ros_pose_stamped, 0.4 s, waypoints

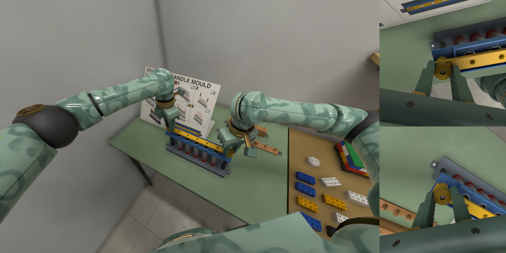R 356 -218 964, 0 -1 -100, -7 100 -1, 27. L 532 -8 963, 0 1 -100, -91 -42 0, 27. Base. Camera 142 -17 1378, 66 -14 -74, -21 -98 0
right_pose: {position: {x: 0.3560, y: -0.2178, z: 0.9644}, orientation: {x: -0.033, y: 0.999, z: -0.006, w: 0.002}}
right_gripper: {position: 0.0267}
left_pose: {position: {x: 0.5318, y: -0.0081, z: 0.9627}, orientation: {x: -0.843, y: 0.537, z: 0.005, w: 0.003}}
left_gripper: {position: 0.0266}
base: {forward: 0.0000, left: 0.0000, turn_left: 0.000}

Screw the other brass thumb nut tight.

right_pose: {position: {x: 0.3544, y: -0.2169, z: 0.9655}, orientation: {x: 0.411, y: 0.912, z: -0.006, w: 0.004}}
right_gripper: {position: 0.0212}
left_pose: {position: {x: 0.5324, y: -0.0074, z: 0.9629}, orientation: {x: -0.524, y: 0.852, z: 0.003, w: 0.001}}
left_gripper: {position: 0.0217}
base: {forward: 0.0000, left: 0.0001, turn_left: 0.000}
